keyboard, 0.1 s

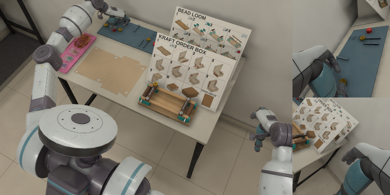R 403 1026 462, -1 100 0, 14 0 99, 119, tips 21 -14 152, 30 130 154, 6 130 155. L -226 1225 1300, 1 100 -2, -93 1 -36, 18, tips 24 -32 133, 25 -85 135, 8 -54 93. Base. Camera 2068, -4 85 53, 100 5 0

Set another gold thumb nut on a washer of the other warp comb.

-
